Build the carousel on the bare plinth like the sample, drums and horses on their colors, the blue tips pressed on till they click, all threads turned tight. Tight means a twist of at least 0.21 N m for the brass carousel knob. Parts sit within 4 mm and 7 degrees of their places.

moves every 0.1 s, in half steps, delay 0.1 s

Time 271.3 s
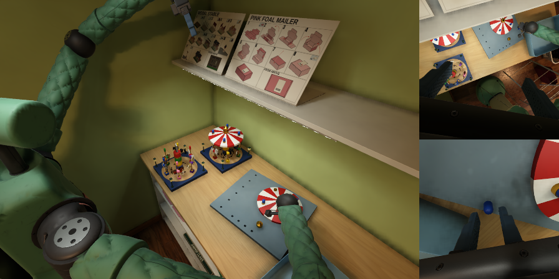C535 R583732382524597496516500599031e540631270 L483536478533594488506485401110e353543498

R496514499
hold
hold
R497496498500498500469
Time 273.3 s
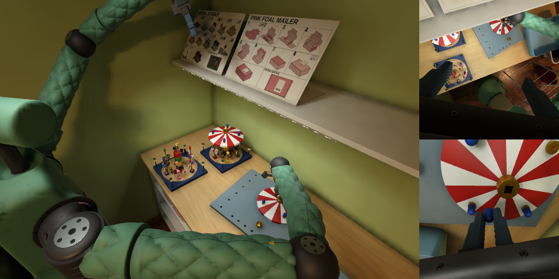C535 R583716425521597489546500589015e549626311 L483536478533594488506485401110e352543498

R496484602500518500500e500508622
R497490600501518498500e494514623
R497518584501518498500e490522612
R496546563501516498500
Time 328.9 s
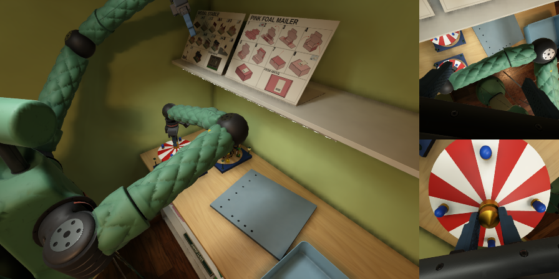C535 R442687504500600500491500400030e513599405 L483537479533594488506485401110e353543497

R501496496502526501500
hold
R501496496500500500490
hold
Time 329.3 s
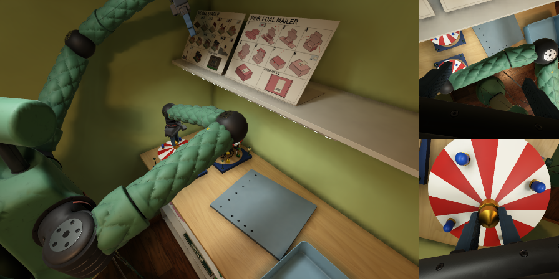C535 R442687504500600501462500407029e513598404 L483537479533594488506485401110e353543497

R501496496500492500510
R501496496500454500500
R501496496500412500500e501524506
R501496496501394498500
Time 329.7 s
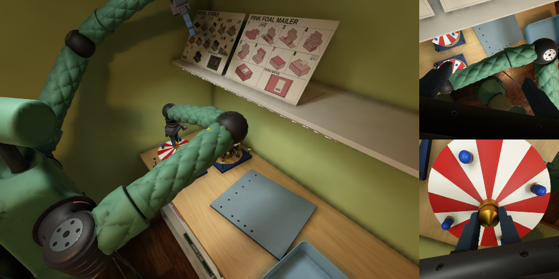C535 R442687504500600500476500403029e513599404 L483537479533594488506485401110e353543497

R500498497501390498500
R500498497500390500500
R500498497500390500500
R500498497501388498500
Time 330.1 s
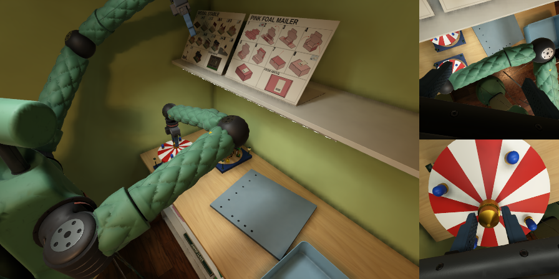C535 R442687504500600500553500415039e514603404 L483537478533594488506485401110e353543497

R500496497501390498500
R500496497500390500500e501524506
R500496497500390500500
R498496496500390500500
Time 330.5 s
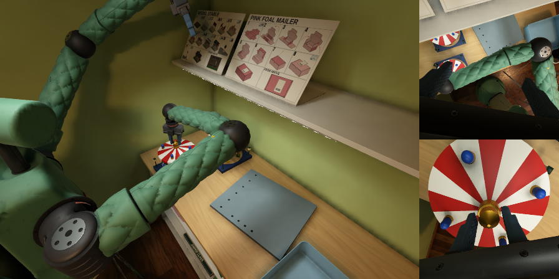C535 R442687504500600500600500492039e515608404 L483537479533594488506485401110e353543497

R500498497500396500483
R500498497500436500500
hold
hold
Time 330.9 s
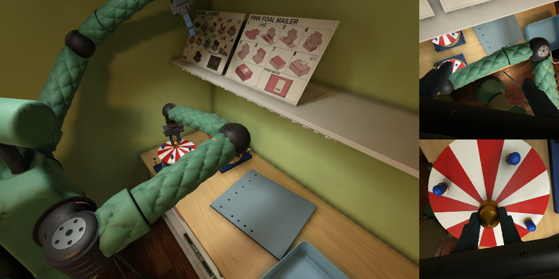C535 R442687504500600500587500550029e516610404 L483537479533594488506485401110e353543497

hold
hold
R500498497500500500490
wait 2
R500498497500546500500e496502505
R500498497500592500500
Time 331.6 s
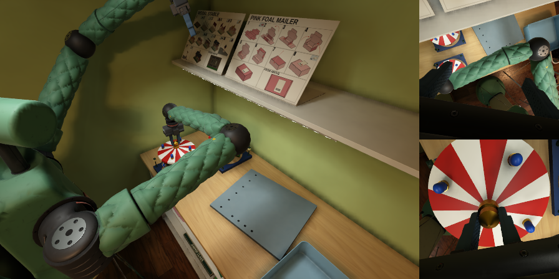C535 R442687504500600500589500546029e516610404 L483537479533594488506485401110e353543497

R500498497500608500500
R501498496500606500500
R500496497500458500500
R500496497
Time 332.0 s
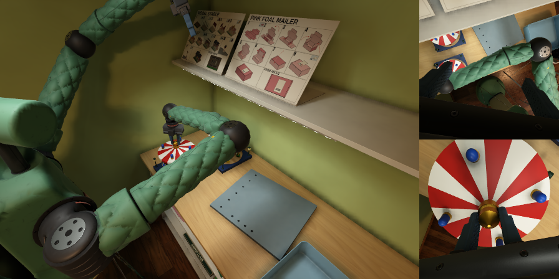C535 R442687504500600500598500480030e515608404 L483537479533594488506485401110e353543497

hold
hold
hold
R500496497500532500500e496502505
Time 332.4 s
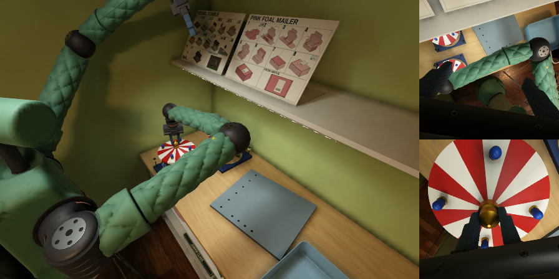C535 R442687504500600500599500517029e515609404 L483537479533594488506485401110e353543497

R500496497500566500500
R500496497500574500500
R500496497500566500500
R500496497501540498500
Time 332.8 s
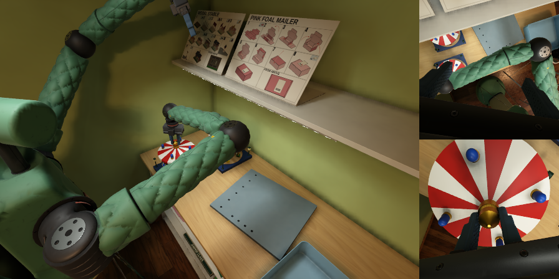C535 R442687504500600499595500470030e515607404 L483537479533594488506485401110e353543497

hold
hold
hold
R500496497500514500500
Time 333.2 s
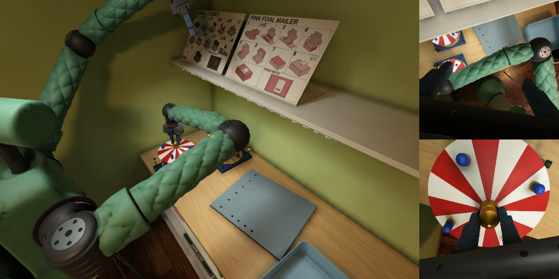C535 R442687504500600500593500464029e515607404 L483537479533594488506485401110e353543497

R500496497500524500500
R500496497500518500500
hold
R500496497502504501500
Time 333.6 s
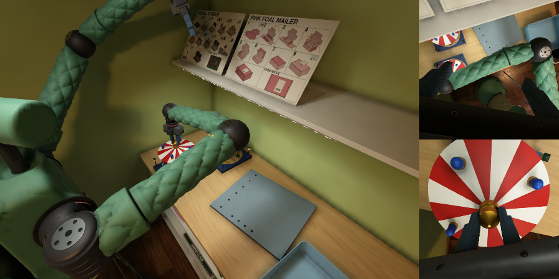C535 R442687504500600500589500454029e515606404 L483537479533594488506485401110e353543497

hold
hold
R500496497500500500517
hold
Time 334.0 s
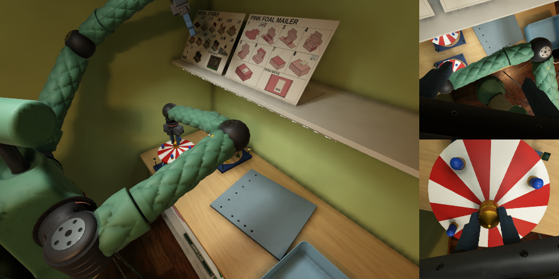C535 R442687504500600500588500453030e515607404 L483537479533594488506485401110e353543497

hold
hold
R500494497
R501480496
R501460496
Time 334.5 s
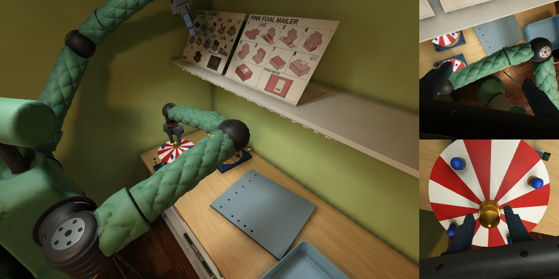C535 R442687504500600500588500453046e515606404 L483537479533594488506485401110e353543497

R504434488e502474491
R509420476e508466481
R524428453e525470459
R540450430500502500500
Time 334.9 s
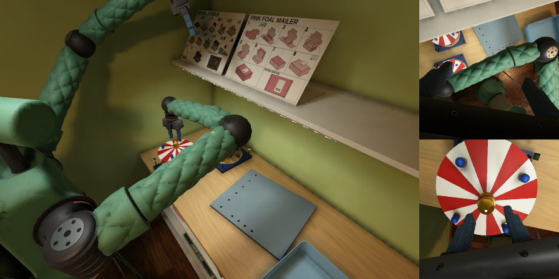C535 R443673501500600500588500453046e518597398 L483537479533594488506485401110e353543497

R549474419 L502498494
R551494416
R551502416
R549502416
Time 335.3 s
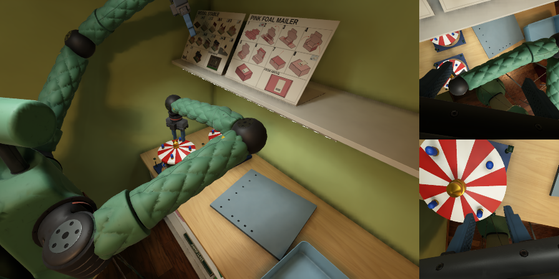C535 R454669484500600500588500452046e529596380 L483537478533594488506485401110e353543497

R546500416e541506420
R544500422
R533500439
R521500461
